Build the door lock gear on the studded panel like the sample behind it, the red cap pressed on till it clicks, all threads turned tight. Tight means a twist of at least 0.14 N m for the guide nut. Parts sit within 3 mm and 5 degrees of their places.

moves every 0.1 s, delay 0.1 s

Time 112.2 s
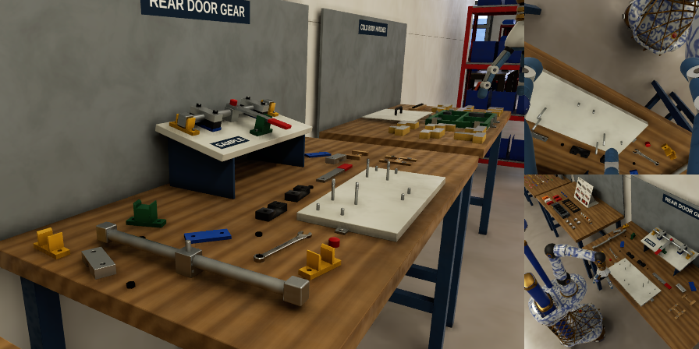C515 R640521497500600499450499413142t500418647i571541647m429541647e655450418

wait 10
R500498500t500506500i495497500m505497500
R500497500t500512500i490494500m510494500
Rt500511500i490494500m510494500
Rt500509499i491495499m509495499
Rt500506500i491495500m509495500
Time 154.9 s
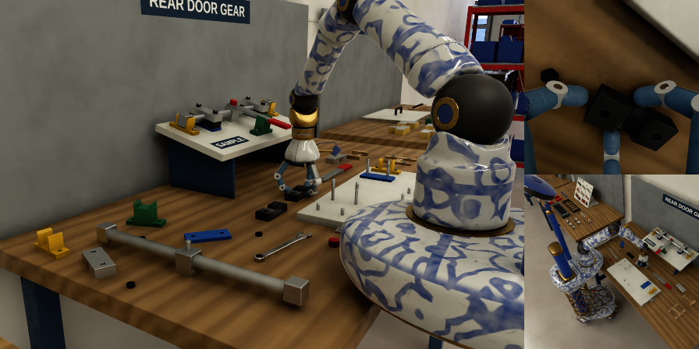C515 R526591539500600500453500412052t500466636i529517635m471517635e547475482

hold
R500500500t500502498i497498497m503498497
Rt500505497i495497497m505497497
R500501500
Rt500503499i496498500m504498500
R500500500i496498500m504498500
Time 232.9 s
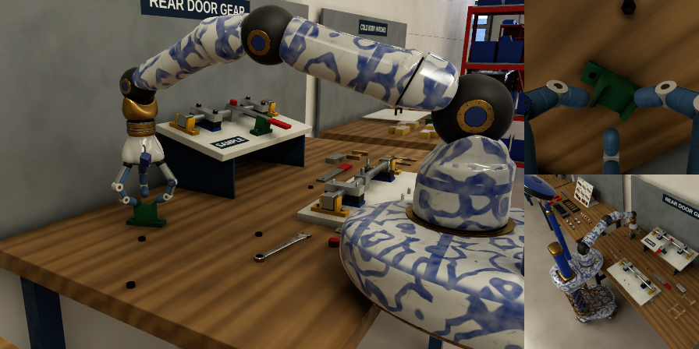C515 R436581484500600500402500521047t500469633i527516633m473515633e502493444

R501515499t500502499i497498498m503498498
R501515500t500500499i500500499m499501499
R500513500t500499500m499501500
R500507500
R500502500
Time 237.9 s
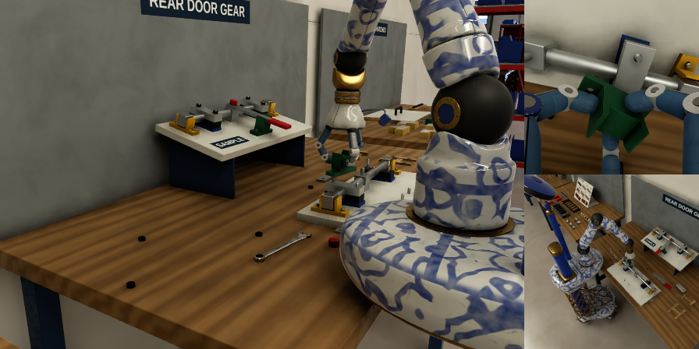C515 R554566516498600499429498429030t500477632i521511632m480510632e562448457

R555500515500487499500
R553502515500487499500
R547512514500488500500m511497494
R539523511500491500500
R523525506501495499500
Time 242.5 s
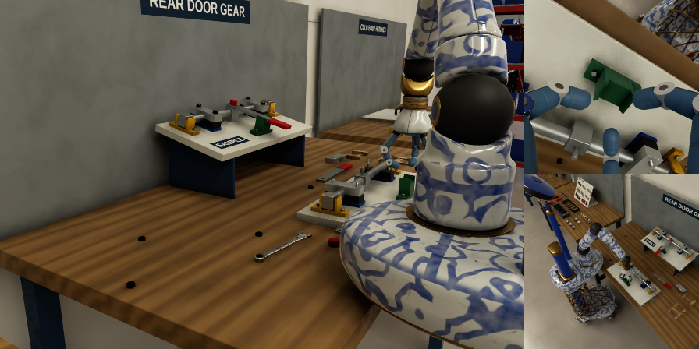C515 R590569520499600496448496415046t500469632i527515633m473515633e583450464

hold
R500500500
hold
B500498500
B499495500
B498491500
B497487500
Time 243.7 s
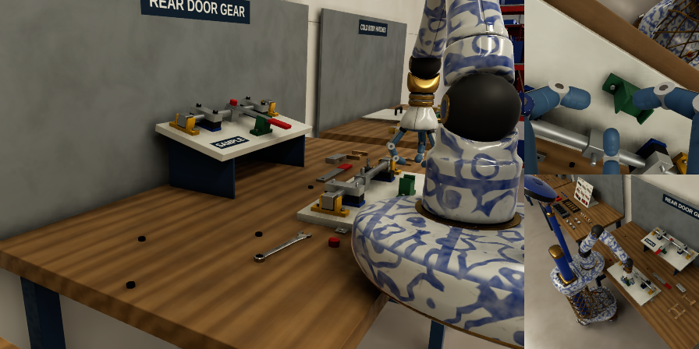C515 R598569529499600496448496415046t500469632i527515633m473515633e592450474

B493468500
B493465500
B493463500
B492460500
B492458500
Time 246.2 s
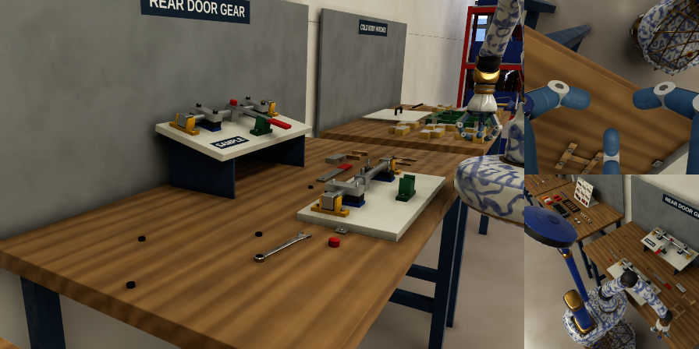C515 R679569617499600496448496415046t500469632i527515633m473515633e672450561

B495474500
B495477500
B496480500
B497483500
B498487500
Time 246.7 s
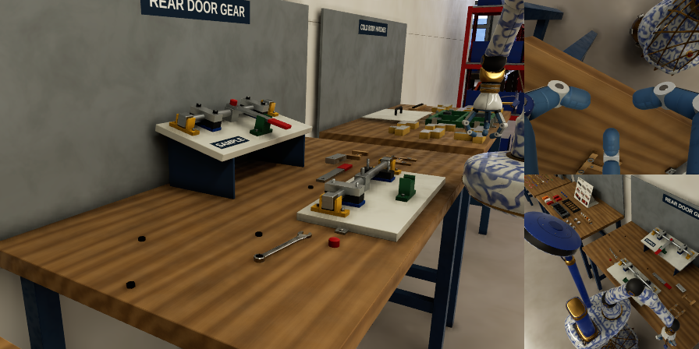C515 R687569626499600496448496415046t500469632i527515633m473515633e680450570

B498491500
B499495500
hold
hold
hold
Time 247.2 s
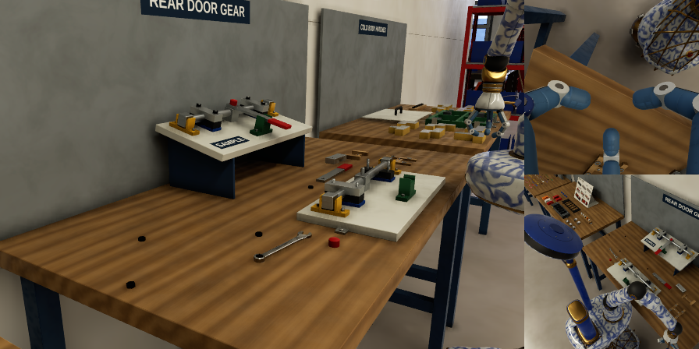C515 R689569628499600496448496415046t500469632i527515633m473515633e682450572

hold
hold
R484501500500512500500t500497503i503502503m497502503
R467503500500524499500t500497502
R454504500500532499500
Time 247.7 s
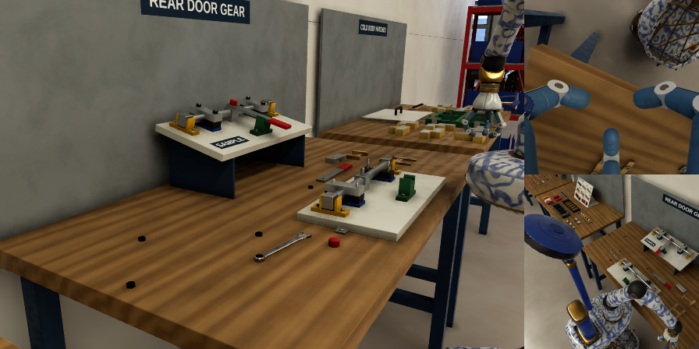C515 R683569628499600496434496425051t500467634i529517635m471517635e678450572

R449504500500537499500
R447505499499539500500
R446505500499540500500
R446505500500540500500
R446505500500540499500
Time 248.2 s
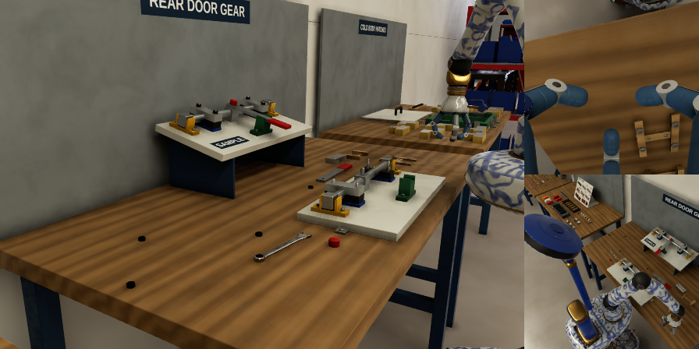C515 R654572629498600497401498486053t500466634i529517635m470517636e661452573

R446505499499540500500
R446504500500539500500
R447504500500539500500
R446505499500540500500
R446505500499540500500
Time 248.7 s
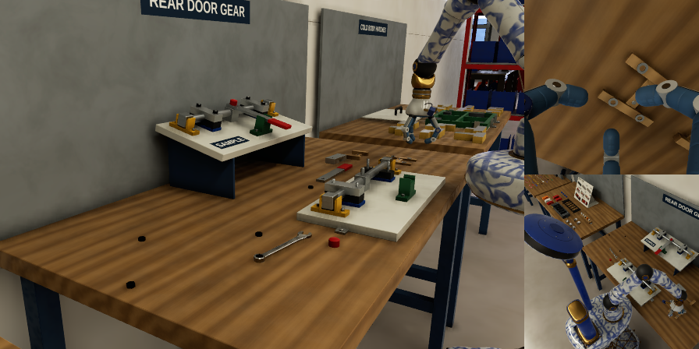C515 R625575629498600498418500557053t500466634i529517635m470517636e642458571

R446505500499540500500
R447505500500540500500
R447505499500539501500
R446505499500539501500
R446505500499540500500
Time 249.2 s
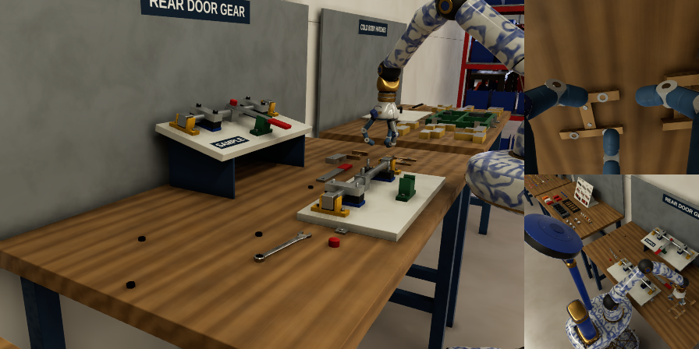C515 R596577629498600498477502597053t500466634i529517635m470517636e624470568

R446505500499540500500e468531491
R447505500500539501500
R448505500500539501500
R451505500500537501500
R462504500500528501500
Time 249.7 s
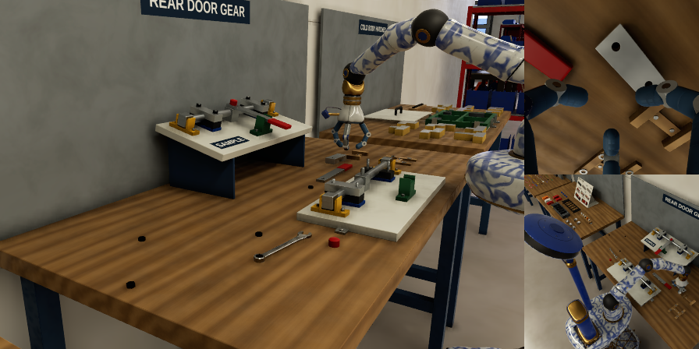C515 R568580629498600499547502588053t500466634i529517635m470517636e609488565

R475503500500519501500
R488501501500510501500
R497500501
hold
hold
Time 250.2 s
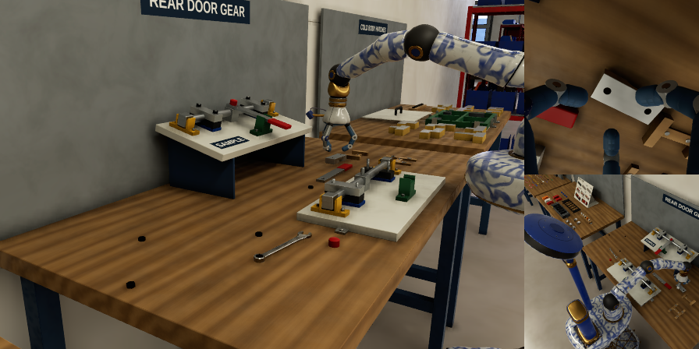C515 R561581629497600499562503578053t500466634i529517635m470517636e607493566

hold
hold
hold
R500499501
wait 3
R500507500
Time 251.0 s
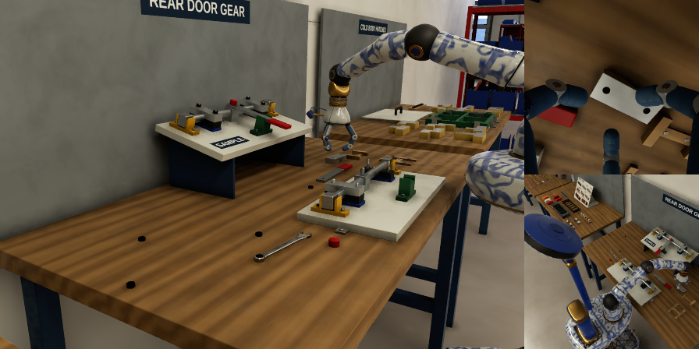C515 R561581629497600499562503579053t500466634i529517635m470517636e607493566

R500515500
R500517500
R500516500
R500514499
R500511500
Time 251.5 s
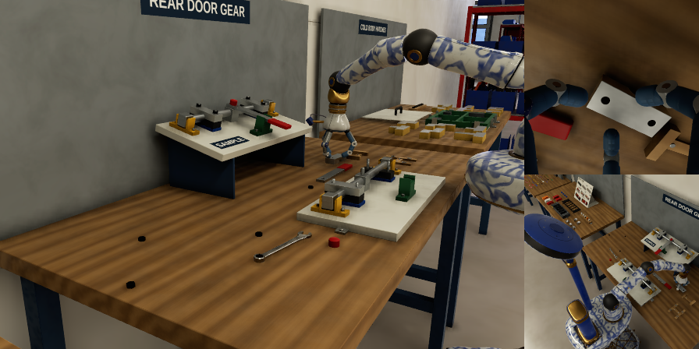C515 R561588629497600499562503579053t500466634i529517635m470517636e606498567

R500507500
hold
hold
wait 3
R500499499
hold
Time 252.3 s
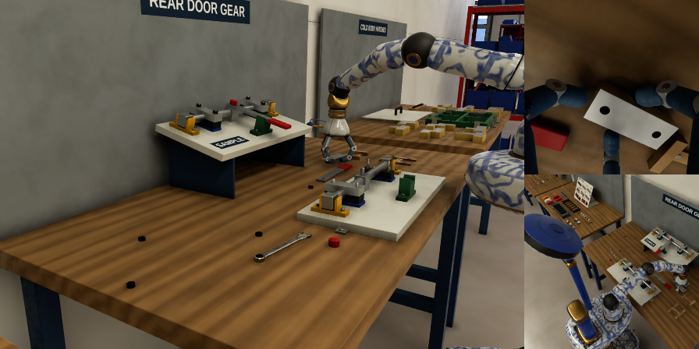C515 R561591629497600499562503579053t500466634i529517635m470517636e606499567

hold
hold
Rt500506498i496498497m504498497
R500501500
Ri497498498m504498498
Rt500501500i497498499m503498499
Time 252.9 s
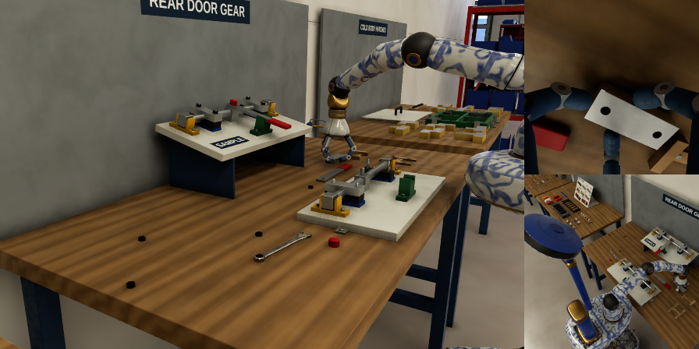C515 R561591629497600499562503579044t500472632i526516633m473515633e606499567

Rt500495502i499499500m505497500
hold
Rt500504499i499499499m501500499
Rt500510497i493497497m505498497
Rt500513495i488494494m510495494
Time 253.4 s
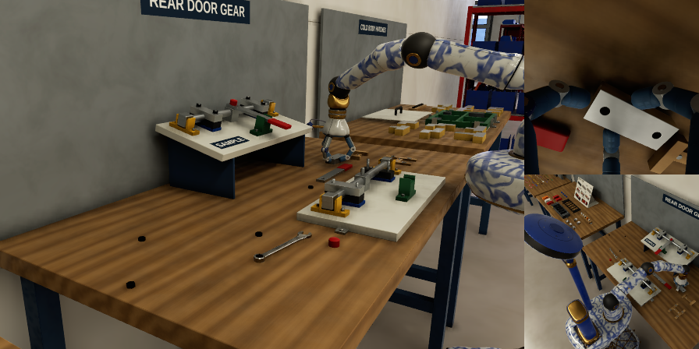C515 R561591629497600499562503579039t500474633i525514632m476514632e606499567

Rt500511495i486493493m513493493
Rm513492492
Rt500508496
R500500500
R500501500m514492491
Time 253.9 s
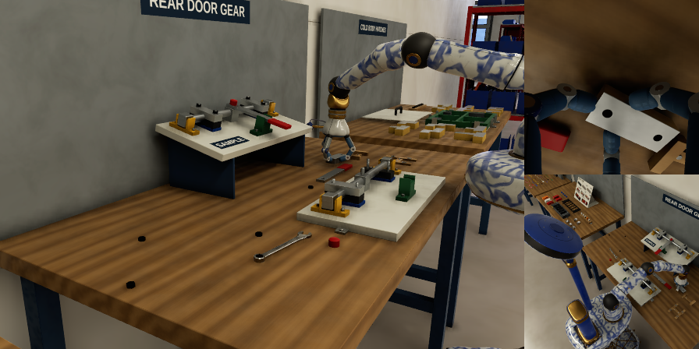C515 R561591629497600499562503579037t500476632i524513632m476514633e606499567

R500501500499500500500
hold
Rt500507496i486496493
hold
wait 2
R501492500
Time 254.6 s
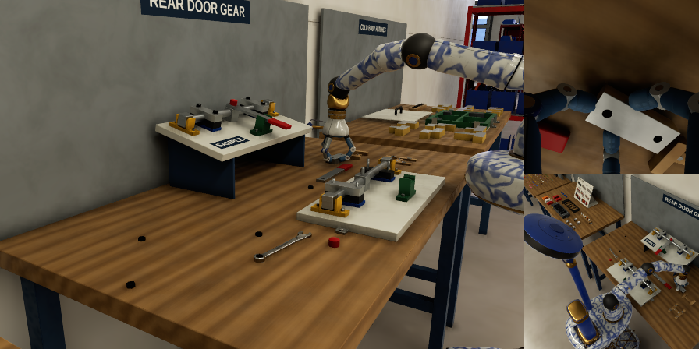C515 R561591629497600499562503579037t500476632i524513632m476514633e606499568

R501483499
R503472496500496500500i486497493m514493492
R505466490500491500500
R509471478500482500500
R512482468501474499500
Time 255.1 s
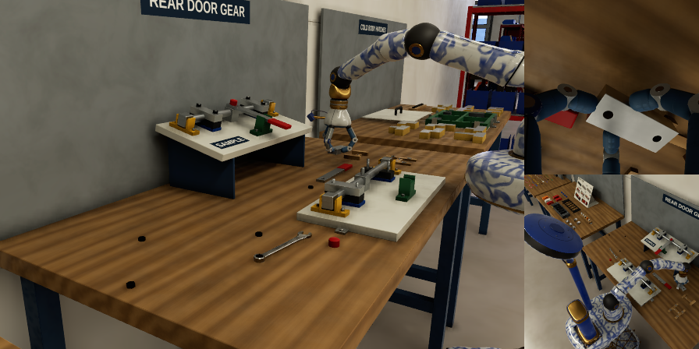C515 R562579626496600498554503584037t500476631i523514632m475514633e608487562

R514490464501471499500t500506498m515493491e505468473
R514493463500470499500
R514495463500470499500
R514495463500470499500
R514495462499470499500
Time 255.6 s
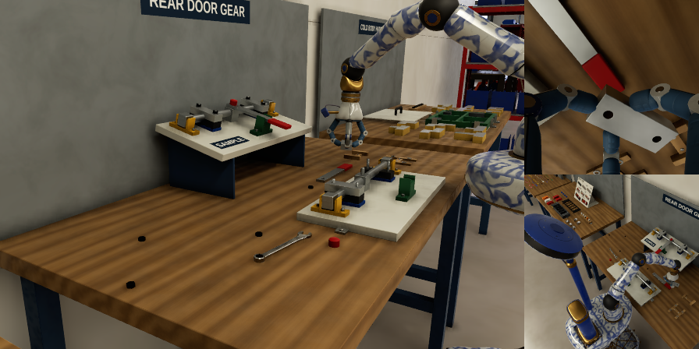C515 R570575606498600498502502600037t500477632i523514632m475514633e613470550

R514495463499470499500
R514495463500470499500t500505498i486497493m516494490
R514495463500470499500
R513495463499471499500
R513495464499471499500
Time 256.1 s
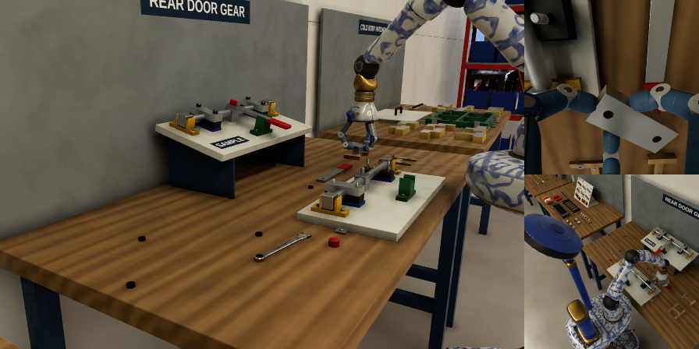C515 R577572586500600497449502586037t500477632i523514632m475514633e622458542

R513495465499471500500
R513495467499473500500
R510496474499480500500
R506498483499487499500
R503499492499494499500
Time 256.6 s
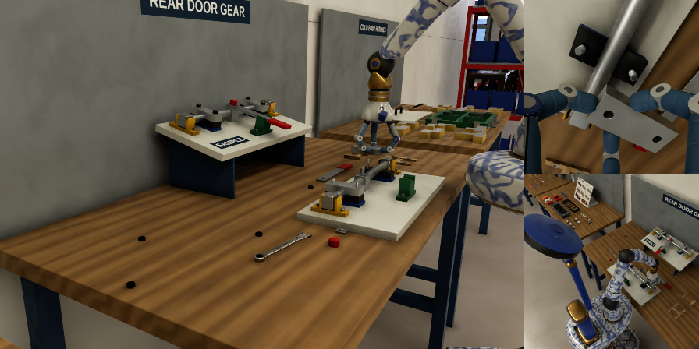C515 R583570570501600496416503554037t500477632i523514632m475514633e630451537

hold
hold
Rt500504499m517495489
R500499499500500500500
R504500491501499501500
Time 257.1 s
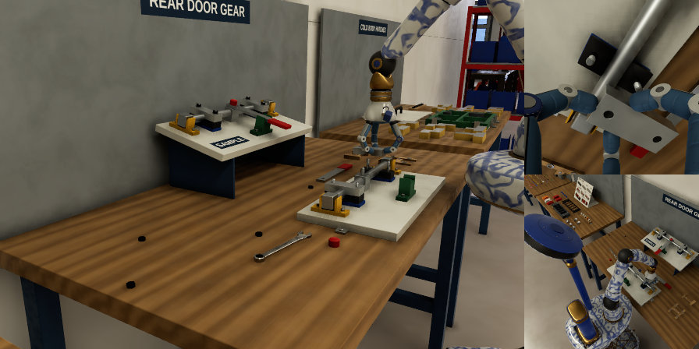C515 R584570568502600495414504551037t500477632i523514632m475514633e630451537

R508500483501498502500
R510499478501498502500
R510500478501498501500t500503499
R507503484501498501500
R503505492i485497493
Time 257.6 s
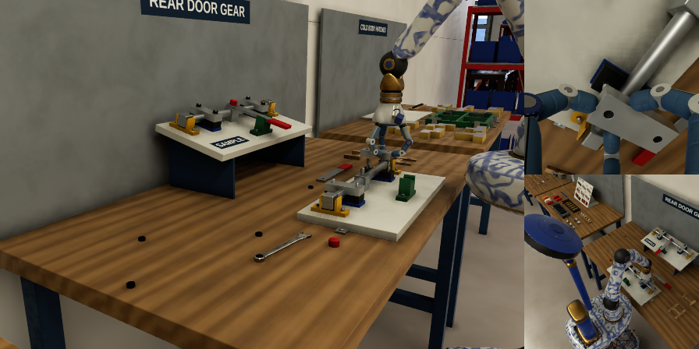C515 R588571559499600497412500548037t500477632i523514632m475514633e635448533

R501506497
R501506499
R500504500
hold
hold
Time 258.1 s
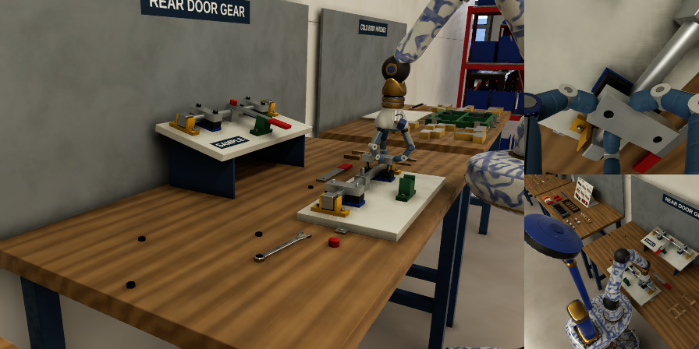C515 R588574558499600497412501548037t500477632i523514632m476514633e633448533

hold
R501506500m517495489
R500513500
R500513500
R500508500
R500503500
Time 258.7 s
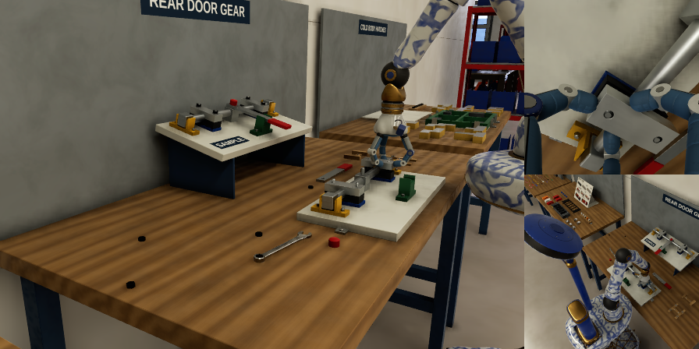C515 R588578558499600497412501548037t500477632i523514632m475514632e630451534

R500501500
hold
hold
Rt500502500i489497495m513495493
Rt500501500i496499499m505499498
Rt500499500i501500500m499500500
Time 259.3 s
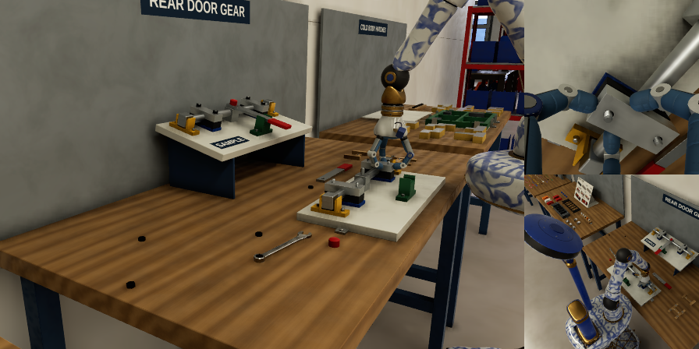C515 R588579558499600497412501548037t500476632i523514632m475514633e630451534

Ri501501500m499501500
Rt500498500i502501500m498501500
Rt500497500i502501500m498502500
Rt500494501i504502502m496503503
Rt500494501i503501501m498501502
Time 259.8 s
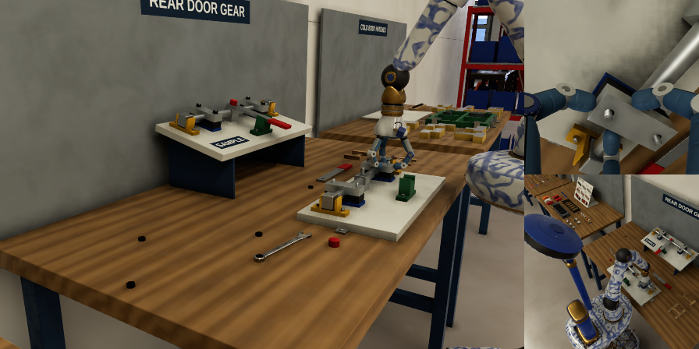C515 R588579558499600497412500548043t500473632i526515633m473516633e630451534

Rt500495501m499501501
Rm499500500
hold
Rm498501500
R500499500m498501501
hold
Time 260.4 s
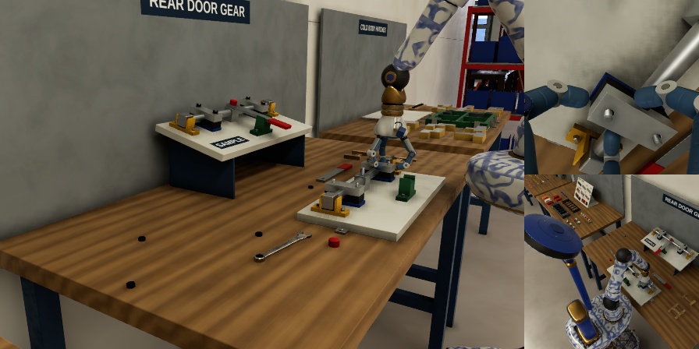C515 R588579558499600497412500548050t500467634i528516634m471517634e630451534

R500496501
R502484505500497500500
R504474512501493500500m500500499
R508479529501484500500m501499499
R511491544501474500500e505500520
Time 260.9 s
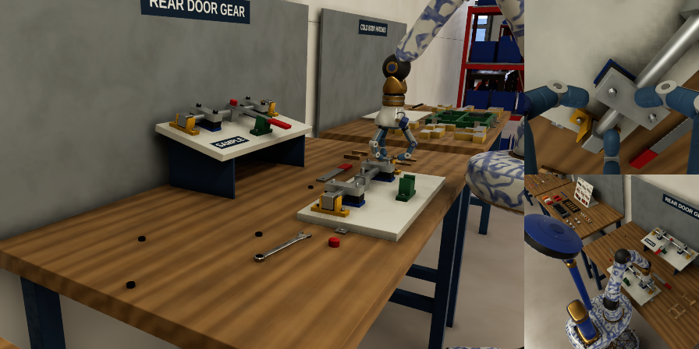C515 R590571564499600498407500537050t500467634i529516634m471517634e636447536

R513501552501469500500e500505526
R514506553501469500500
R514507553501469500500
R514507553501468500500
R514507552501468500500
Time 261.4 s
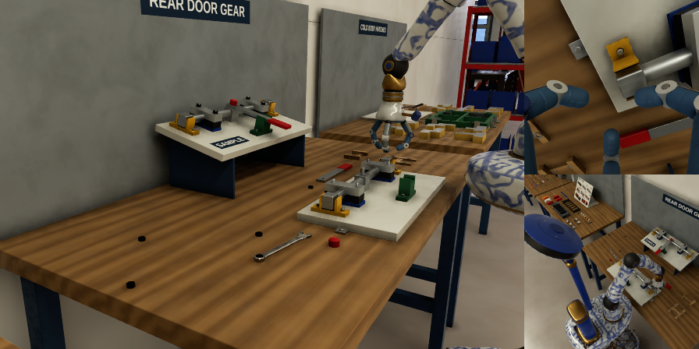C515 R597573592500600498402499479050t500467634i529516634m471516634e636452553

R514508552502468500500
R514508552502468501500
R514507552501469501500
R514508551501469500500
R513510548502471500500
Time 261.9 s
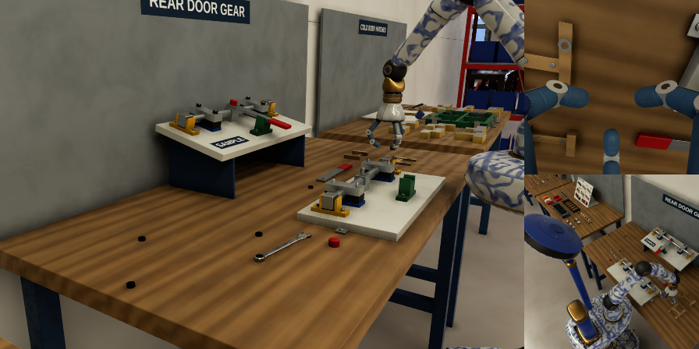C515 R605577620500600499430499428050t500467634i529516634m471516634e640460572

R509511534502479500500
R505511520501488500500
R502507507
R501502502501499500500
hold
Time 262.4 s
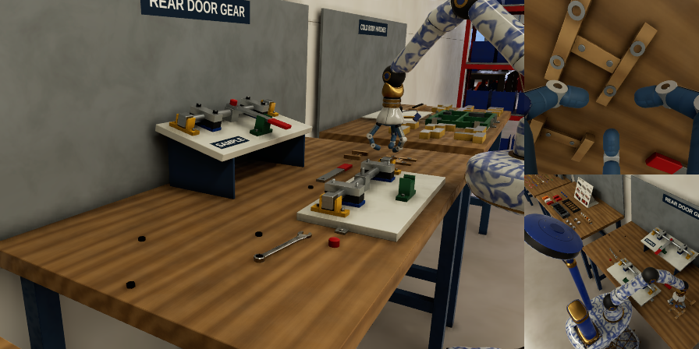C515 R608581630500600500447500415050t500467634i529516634m471516634e642466580

hold
R500502500t500502499i498499499m503499499
R500504500t500508499i493496499m507496499
R500504500t500511499i490494499m510494499
R499504501i490494500m509494500
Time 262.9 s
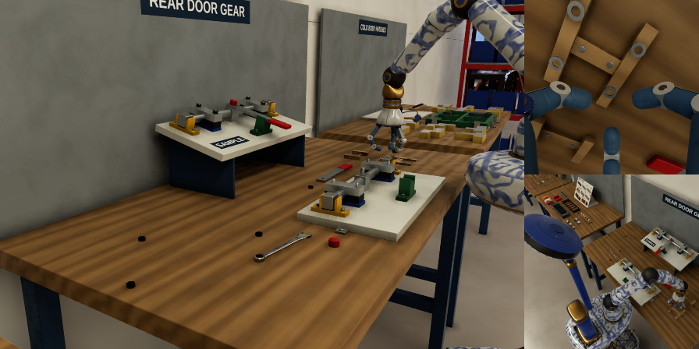C515 R608583630500600500447500415036t500475633i523513633m477513633e642466580

R499504501t500506500i495497500m505497500
R500505500t500501500i499500499m501500499
R500505499t500503499i496498497m504498497
R500504500t500501500i499499500m502499500
R500504500t500501499i495497498m505497498e496502500
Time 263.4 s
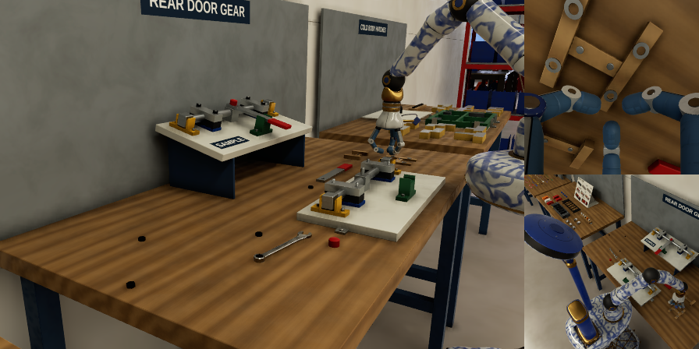C515 R608585631500600500447500415022t500481632i516509631m484509631e641468581

R500505501t500500501i500500501m500500501
R499507500m499501501
R499508500
R500510500
R500511500
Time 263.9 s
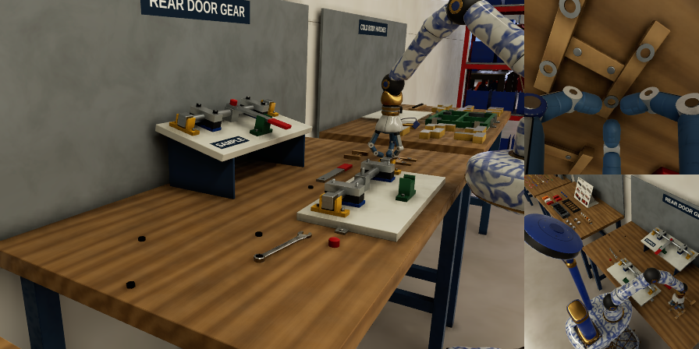C515 R608589631500600500447500415022t500481633i516509632m484509632e639470582

R500507500
hold
hold
Rt500506499i496498500m504497500
hold
Rt500505500i496498500m504497500
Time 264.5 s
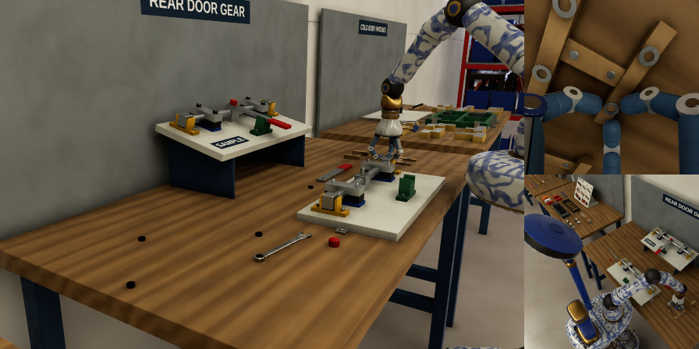C515 R608591631500600500447500415017t500484632i514508632m486508632e639471583

Rt500504500i496498500m504498500
Rt500504500i496498500m504498500
Rt500502500i499499500m502499500
R500501500t500501499i498498498m503498498
Rt500503497i496497496m505497496
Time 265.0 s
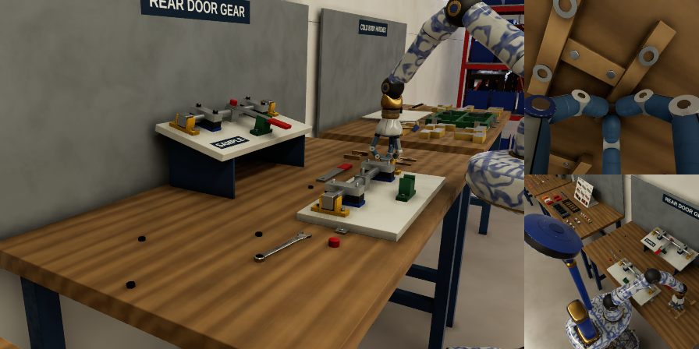C515 R608591631500600500447500415010t500488633i511507633m489506633e639471583

hold
hold
Rt500503498
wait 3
R500492500
R500482499500499500500
